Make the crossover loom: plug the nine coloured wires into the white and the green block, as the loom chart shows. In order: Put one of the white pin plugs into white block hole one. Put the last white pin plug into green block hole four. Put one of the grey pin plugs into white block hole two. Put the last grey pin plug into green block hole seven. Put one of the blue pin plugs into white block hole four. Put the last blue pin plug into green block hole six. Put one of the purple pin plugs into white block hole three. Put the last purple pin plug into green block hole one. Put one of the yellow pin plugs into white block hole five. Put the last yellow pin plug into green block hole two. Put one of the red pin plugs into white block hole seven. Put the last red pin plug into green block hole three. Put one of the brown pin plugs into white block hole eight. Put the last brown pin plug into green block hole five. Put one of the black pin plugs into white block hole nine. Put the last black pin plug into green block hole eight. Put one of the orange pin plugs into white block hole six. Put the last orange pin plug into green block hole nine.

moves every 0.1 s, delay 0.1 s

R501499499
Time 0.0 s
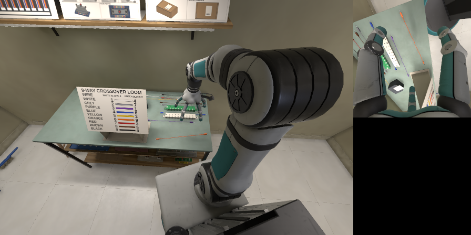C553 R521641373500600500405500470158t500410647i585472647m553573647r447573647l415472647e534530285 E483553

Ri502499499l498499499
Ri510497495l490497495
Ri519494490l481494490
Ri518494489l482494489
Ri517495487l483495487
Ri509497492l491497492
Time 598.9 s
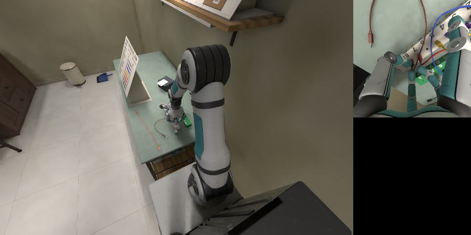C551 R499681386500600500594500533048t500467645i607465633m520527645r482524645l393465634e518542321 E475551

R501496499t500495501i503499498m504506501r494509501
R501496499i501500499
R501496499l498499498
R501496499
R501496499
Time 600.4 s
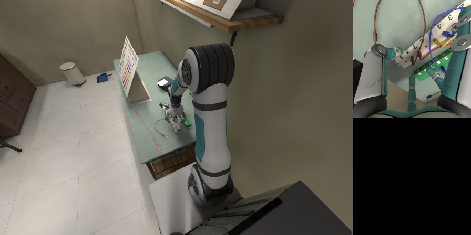C551 R499676386500600500594500533074t500455647i613464629m527537647r473537647l389464631e518540318 E475551

R501486500
R501484499
R501485499
R501485499
R500484498t500502498m499498499r501498499
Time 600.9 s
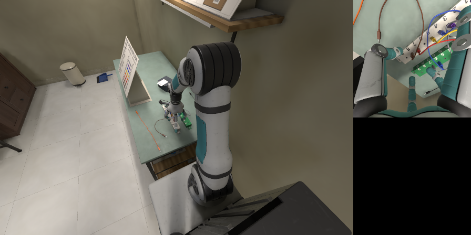C551 R499668386500600500594500533074t500455647i613464629m527537647r473537647l389464631e520538313 E475551

R498485495500498500500t500506494m497495495r503496495
R495487491500496500500t500509491m495493491r505493491
R490491483500492500500t500510488m494492488r506492488
R485494476500488500500t500510492m494492491r506492491
R482497471500486500500t500509496m494492495r506492495
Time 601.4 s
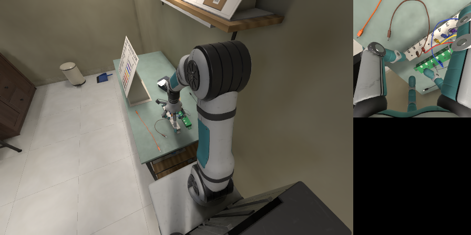C551 R494663379500600500590500544049t500468634i613464629m519526635r481526634l389464631e520534305 E475551

R481500469500485500500t500506499m494491498r506492498
R481502470499485500500m496495499r503495499
R483505471499486500500t500502500m497496500r503496500
R487514477500489501500t500504500r502497500
R492523485500493501500t500504499m499499499r501499499
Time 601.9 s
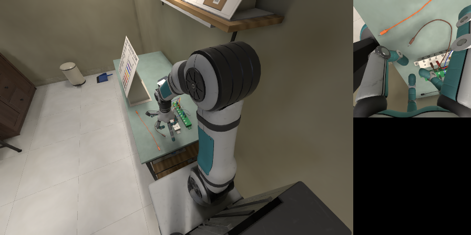C551 R484666363501600501575499566030t500476633i613464629m513518633r487518633l389464631e519533299 E475551

R497529493t500507496i498501502m497496497r503497497l501500500
R499530498t500500499i500499500m500499500r501500500l498499498
R501526500t500502499i498500502m498497499r502497499l499500499
R502519499t500499502i501500499m501501501r499500502l496499497
R502510499t500501500i500500501m499499500r500499500l498500498
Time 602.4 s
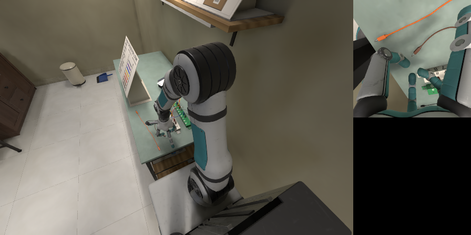C551 R483681361500600500573500568023t500480631i612464630m512516632r489516631l389464631e513537308 E475551

R501502499500499500500t500499501i501500499m501502501r499501501l498499498
hold
R501499500
hold
hold
R496503503500492500500
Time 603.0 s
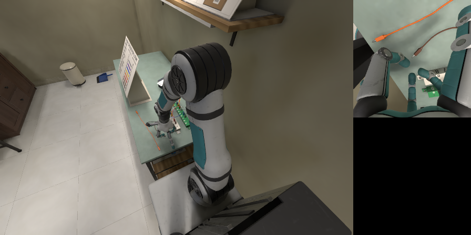C551 R483681361501600500573500569026t500479632i612463629m513517632r488517632l387463629e513537308 E475551

R491508507500483500500t500502499i498501502m499498499r501499499l501501501
R489513509500479500500t500501500i501500500m499499500r501500500l500501500
R490517508500480501500l499500499
R494520505500487501500r500500501
R499520501
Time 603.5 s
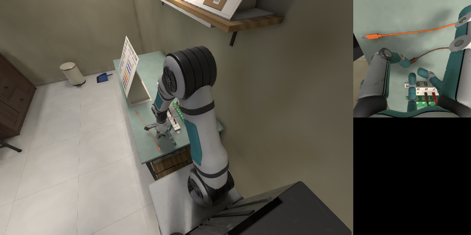C551 R478690365500600500547500588024t500480632i613463629m512516632r489517632l387464629e507542317 E475551

R501516499
R501511499t500501500m499499500r501498500
R501505500t500504500m497496500r503496499
Rr503496499
Rt500504500m498496500r503496500
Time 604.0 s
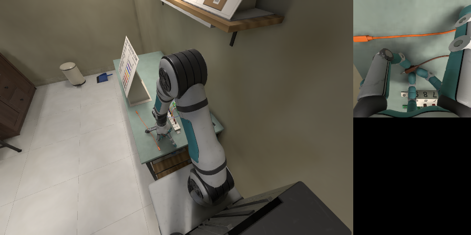C551 R478695366500600500547500588017t500483632i613463629m510513632r490513632l387464629e504545320 E475551

Rt500504501m498496501r502497501
Rt500504501m498496501r502497501
Rt500504500m497496500r503496500
Rt500499500m499500500r503496500
Rt500501499m499499499r500500499
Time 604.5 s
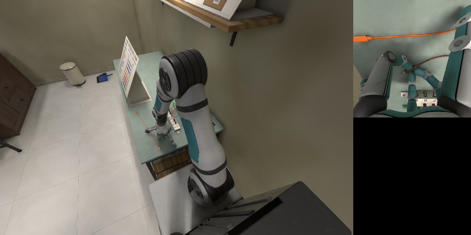C551 R478695366500600500547500588008t500487633i613463629m507510633r493509633l387464629e505545320 E475551

Rt500503498i497501502m498498498r501499498l503501503
Rt500504498i494502505l506502505
Ri494502505r501498499
Ri494502505l506502505
Ri494502505l506502505
hold
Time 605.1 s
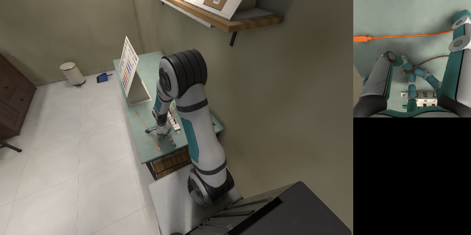C551 R478695366500600500547500588008t500488632i607465634m507510632r493509632l392465634e505545320 E475551

R502499499i494502505r502498498l506502505
R502489499500498500500m498497498r502497498l506502505
R501479498500493500500i494502505
R501474497500480500500i495501503
R501474497500468500500i497500502
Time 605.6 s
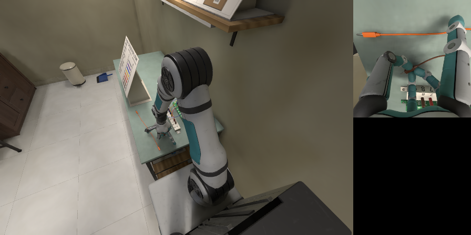C551 R478687365500600500533500595007t500488632i601467639m507510633r493509633l398467639e508541315 E475551

R502480498500464500500r502497497
R503487499500467500500i498501501
R504493500500475500500i499501501
R505496500500482500500
R508497502499481502500i499500500m499497498
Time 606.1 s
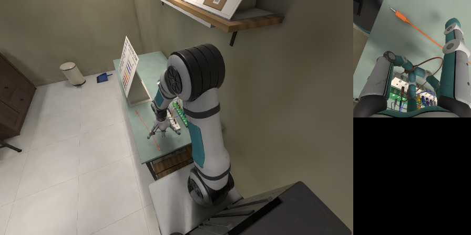C551 R479681365500600500479500598007t500488632i599468640m507510632r493509632l398467639e511538310 E475551

R512497504498477504500i501500499
R514498505498481506500i501500499
R514499505497487507500i498501501
R517502506496489508500
R518507506495490508500
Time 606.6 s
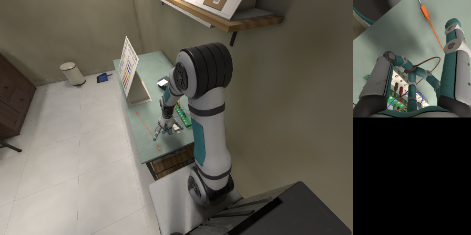C551 R486681367489599493449500586007t500488632i597469641m507509632r493509632l398467639e516539314 E475551

R512512504497494505500i497501502
R505515502499498502500
R501510500
R501503499
hold
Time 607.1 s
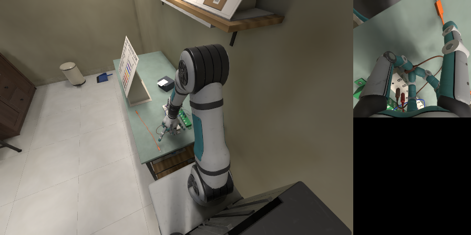C551 R488686368485598489444500583007t500488632i594470643m507509632r493509632l398467639e516542319 E475551

hold
hold
R500505501t500502499i501499499m499498499l499499499
R501510503i502499498r502498498l498499498
R503508504i504499497m499499499l497499498
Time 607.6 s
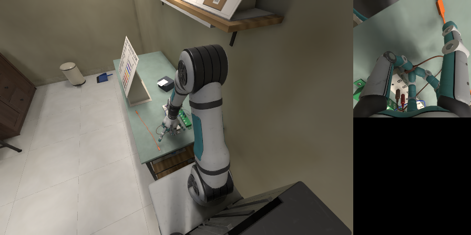C551 R488689369485598489444500583008t500488633i595469643m507509633r493509632l399467639e516543322 E475551

R505502503t500501499i505498497r501498498l496499497
R506499502501500499500i505498497l494499496
R505497502503500497500i504498497l495499496
R504495502505499494500i504499498
R504493501506500491500i503499498r501499499
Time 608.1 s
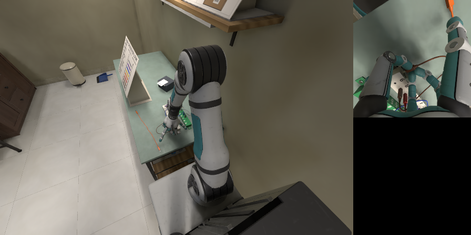C551 R491688371491599494444500583008t500487633i602467638m507510632r493509632l394465635e515542320 E475551

R505492501507500490500i502500498r500499500
R505493501507500490500i502499498l501500500
R506494502507500491500i502499498
R506496503506500490500
R506497503506500490500t500501500
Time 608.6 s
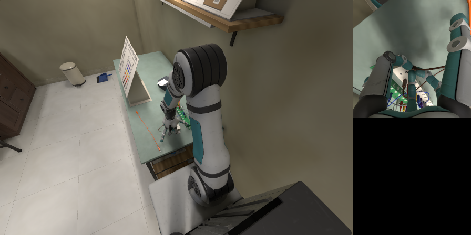C551 R494685373510599506444500583008t500488632i604466636m507509632r493509632l395465635e512540315 E475551

R507497503507500490500i501500500
R507498502507500491500
R506499502506500493500
R504499501503500495500
Ri501500499m498499499
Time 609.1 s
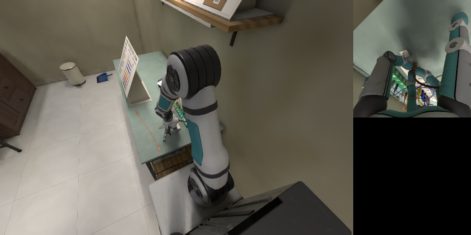C551 R497685374524596516444500583007t500488633i606466636m507509632r493509632l395465635e509540314 E475551

hold
hold
Ri499500500
R500496499t500503498m498497498r502498498
R497491497t500506496i496501503m496495496r504496496l503501502
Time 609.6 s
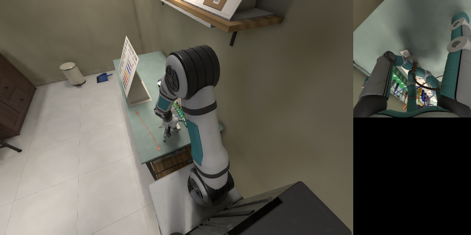C551 R497684374525595516444500583007t500488633i605466635m507509632r493508632l395465635e509540314 E475551

R497482496500500501500t500509493i495502504m494493493r505494494l505502503
R499473499498500503500t500508494i494502504m494492493l506502504
R501465501495500507500i494502504r504497497l505502503
R502460503492500511500i493502504m496490493l504502503
R502457505491501513500i493502504l504502503
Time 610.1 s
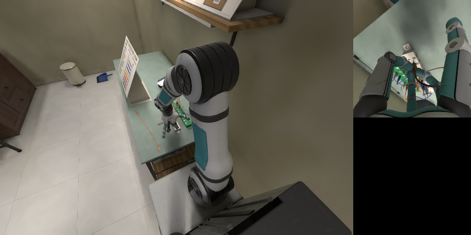C551 R495668374515598510444500583003t500490632i597468641m506511633r495504629l402468639e517534303 E475551

R502456506492503512500i493502504l504501503
R504456508494504509500i495502503l505501503
R505458510497506506500t500507495l506502503
R506459511498508503500
R506458512499510501500
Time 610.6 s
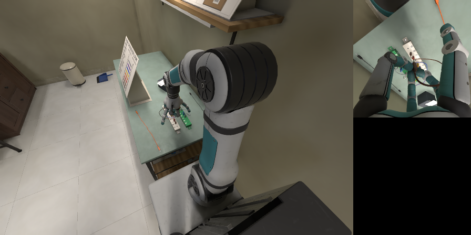C551 R497645379500600500452500588002t500490632i590471645m506510633r496504629l409470644e524531295 E475551

R507461515500516500500t500509493i499500500m495491493r503498498l502501501
R508466519500525500500
R508477522500534500500
R507491522500540500500
R507499522500543500500
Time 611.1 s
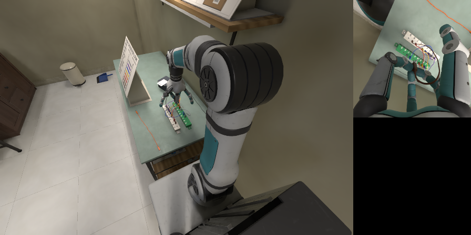C551 R500630389500600500504500600002t500490632i589471645m506510633r496504629l410471645e525532297 E475551

R507501521500544500500
R508502521500544500500
R509504522500544500500
R510512522501539500500
R513523521501530501500
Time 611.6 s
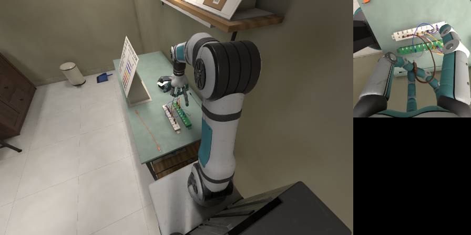C551 R504633402500600500576500565002t500490632i589471645m506511633r496504629l411471645e524535308 E475551

R515532518501519501500
R515536515502510501500
R513537511502505501500
R511536508501502501500
R508535506501501501500
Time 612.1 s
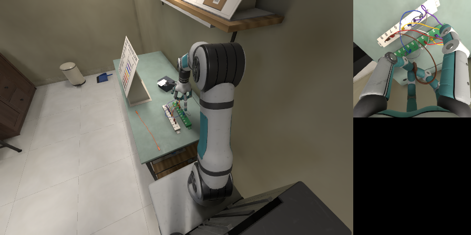C551 R511653410498600501588501548002t500490632i589471645m506511633r496504629l411471645e524541321 E475551

R505533503
R503532501
R502531500
R501528499t500506495m496492495r502499499l501500501
R500523499
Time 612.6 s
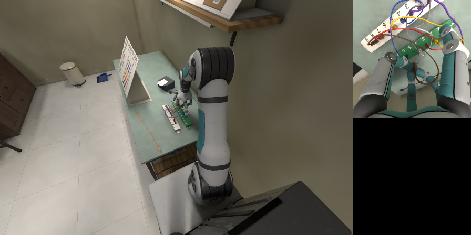C551 R513671411497600501588502547002t500490632i589471645m506511633r496504629l411471645e524547329 E475551

R500515499
hold
R501500499
hold
hold
R497506499501500496500
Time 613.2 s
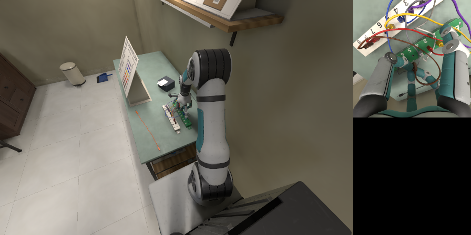C551 R513675411497600502588501548002t500490632i589471645m506511633r495504629l411471646e524548331 E475551

R494512499502500492500
R495512499501500493500
R500508499500500496500
R503505499501500498500
R504503499
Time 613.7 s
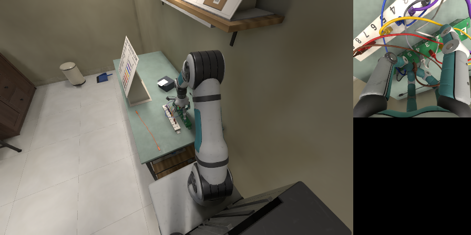C551 R511681411507600503588492547002t500490632i589471645m506511634r495504629l411471646e520551334 E475551

R503503499
R503503499
R502503499
R501504499
R500505499
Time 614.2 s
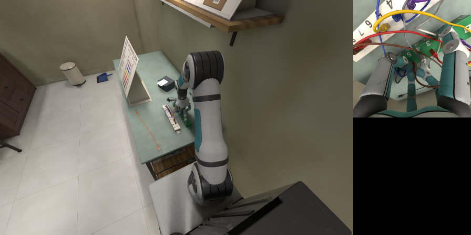C551 R512683411507600504588492547002t500490632i589471645m506511634r495504629l411471646e520552335 E475551

R500505500t500507495
R501504500m496491493r503498498
Rt500508494m496490492r504498497
Rt500509493m495489492r504497497
hold
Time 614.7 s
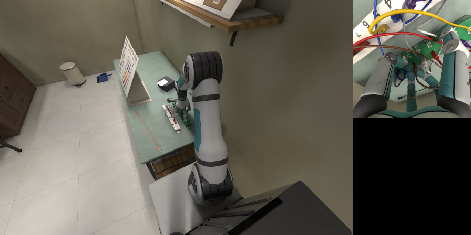C551 R512684411507600504588492547002t500490632i589471645m505511634r495504630l411471646e520552335 E475551

hold
R501502499
R501503499
R501503499
hold
hold
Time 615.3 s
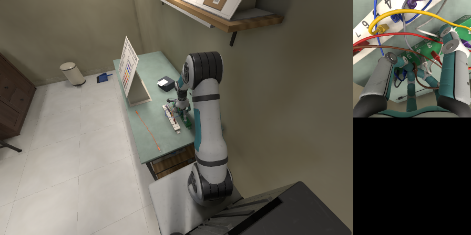C551 R512685411507600504588492548002t500491632i589471645m505511633r495503630l411471646e520552336 E475551

Rt500507495i502499499m497490493r503499498l497499498
Rt500501498i511497494m500495496r500503500l495498498
Rt500495500i515495491m504501498r496508502l487496493
Rt500493501i518495489m505502499r495510503l483494489
Rt500493502i515495489m506503501
Rt500496501l490497492
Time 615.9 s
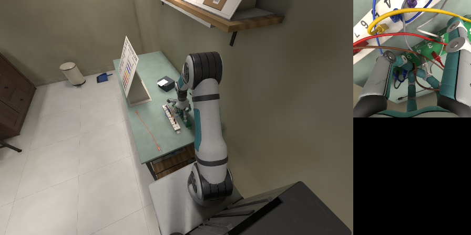C551 R512686411507600504588492547013t500485632i606466635m508512632r491511631l396466637e520553336 E475551

R500495500499500501500m501501501l493498493
R500488502498500503500
R500484503498500505500t500501500l497499497
R499484502498500505500
R500488501499500503500
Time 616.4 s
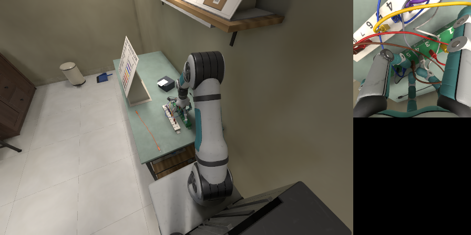C551 R512681412502600501588497548018t500483633i612463630m510514633r490514632l388463629e522551334 E475551

R500494500
hold
hold
Rt500503500m497497500r502498500
Rt500505500m497496500r503496500
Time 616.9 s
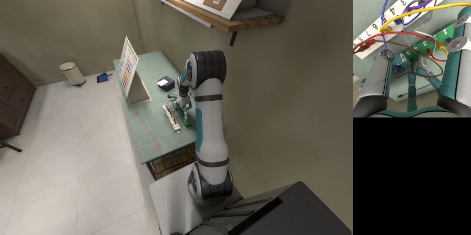C551 R512678412501600500588499548016t500484633i612463630m510513633r490513632l387463629e522551334 E475551

Rt500505500m497495499
Rt500505500m497495499r503496500
Rt500505500m497496500r503496500
R501499500t500505500m496496500r503496500
R501499500500500501500t500505500m496495501r504496500
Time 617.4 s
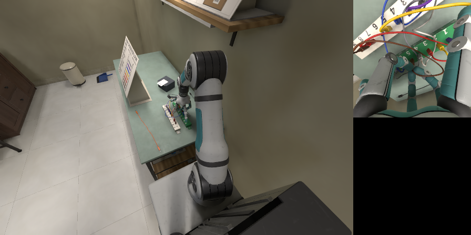C551 R512678412501600500588499548002t500492633i612463630m506507634r493508633l387463629e522551334 E475551

Rt500505500m495495501r505495502
Rt500506499m494494499r506495500
Rt500501498m497498498r506494498
Rt500504496m496496497r504497497l500500501
Rt500506495i498501502m495495496r505496496l503501503
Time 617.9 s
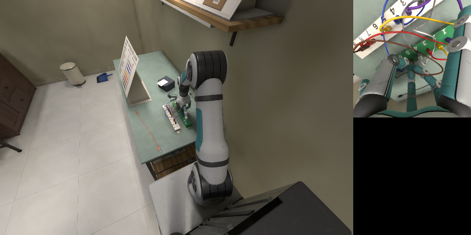C551 R512678412500600500588500548000t500492635i613463629m506505636r495504637l387463629e522551334 E475551

Ri496501503l505502504
Ri496502504l506502505
Ri496501503l505502504
Ri495502504l504501503
Ri497501502l504501503
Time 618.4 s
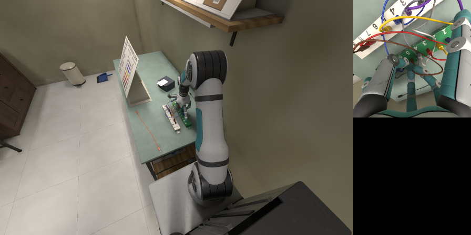C551 R512678412500600500588500548000t500493635i606466635m506504636r495504636l395466635e522551334 E475551

R500502499t500510492i497501502m492493494r507494493
R500505499t500516486i496501503m488488488r511488487l503501503
R501508499t500521479i494502504m485483481r515484480l505502504
R501510498t500521479i494502504l506502504
R500511498i494502504l506502504
R500513498i493502504l506502503
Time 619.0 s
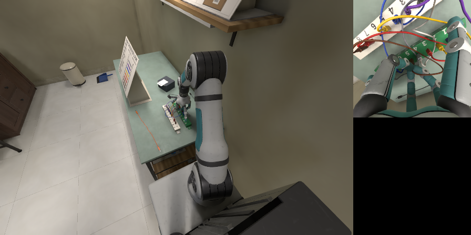C551 R512680413500600501588500548000t500494634i599468640m505503635r495503635l401468640e522552336 E475551

R500510499i493502504l506502503
hold
Ri496502502l505501502
Ri497501501
hold
Rl501501501
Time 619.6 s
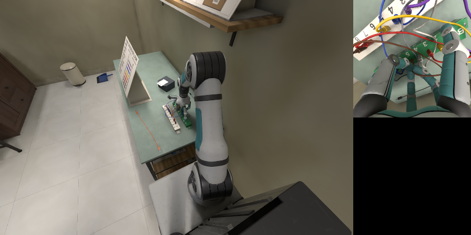C551 R512680413500600501588500548000t500494634i589471645m505503634r495503635l411471645e522552336 E475551

hold
R500509499t500517485i502499499m488488488r512488486l498500499
R500506499t500499500i510497494m500504502r501504501l489496494
R500504499t500477510i516495490m515525511r488521509l484495490
R501501499t500463513i518494488m520532512r483528511l481494487
R501498499t500466510i515495489m521531510r480530509l486495489
R501494499t500482503m511516503r488518504l492497493
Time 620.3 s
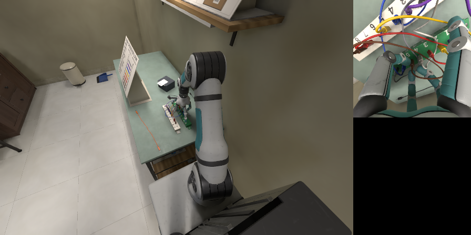C551 R512681412500600500588500548048t500466645i607465634m520527645r482524644l393465634e522552335 E475551

R500495498t500495500m504505501
R500496499
R500496500t500499500r499501500
R501496500
R501496499
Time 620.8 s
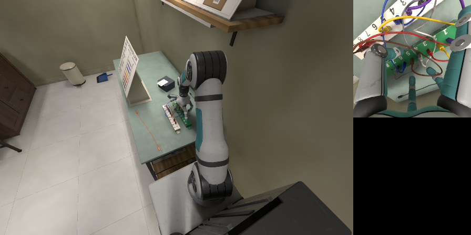C551 R512678412500600500588500548073t500456646i612463629m527536647r474537647l388463629e522551334 E475551

R501496499
R500496499
R500496499
R501496499
R501497499
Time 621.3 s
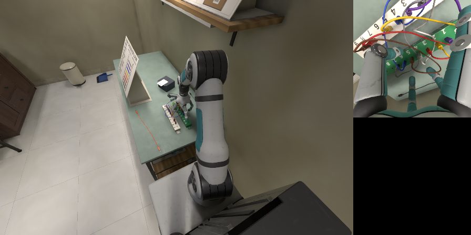C551 R512677412500600500588500548074t500455646i612463629m527536647r474537647l388463629e522550333 E475551

R501497499
R500498500
hold
hold
hold
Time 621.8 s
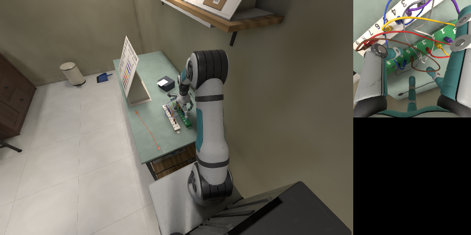C551 R512676412500600500588500548074t500455646i612463629m527536647r474537647l388463629e522550333 E475551

R501495499
R501491499
R501489499
R500489499
R500489499
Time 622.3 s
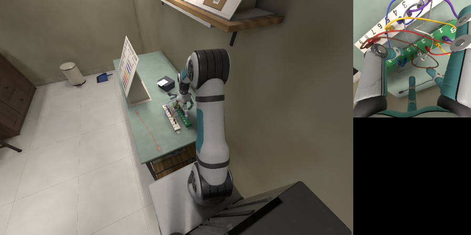C551 R512672412500600500588500548074t500455646i612463629m527536647r474537647l388463629e523548331 E475551

R500490499
R501490500
R501489500
R501489499
R500489499
